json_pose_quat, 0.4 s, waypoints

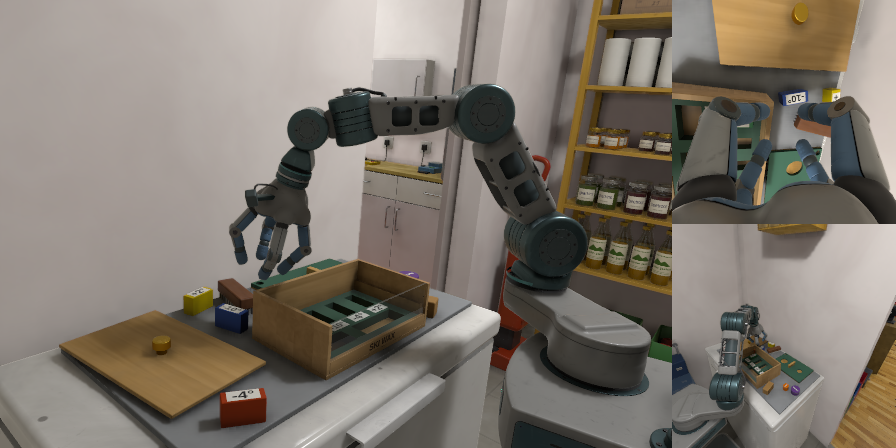R 619 138 158, 28 9 -96, 67 -73 13, 57, tips 0 -38 157, 38 0 157, 0 38 157, -38 0 158. Base. Camera 75 836 465, 48 -84 -25, -86 -50 6
{"arm": {"position": [0.619, 0.138, 0.158], "rotation": [0.010, 0.919, 0.366, 0.149], "gripper": 0.057, "thumb": [0.000, -0.038, 0.157], "index": [0.038, 0.000, 0.157], "middle": [0.000, 0.038, 0.157], "ring": [-0.038, 0.000, 0.158]}, "base": [0.000, 0.000, 0.000]}

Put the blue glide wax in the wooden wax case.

{"arm": {"position": [0.675, 0.155, 0.104], "rotation": [0.026, 0.909, 0.411, 0.065], "gripper": 0.058, "thumb": [0.000, -0.039, 0.157], "ring": [-0.038, 0.000, 0.157]}}
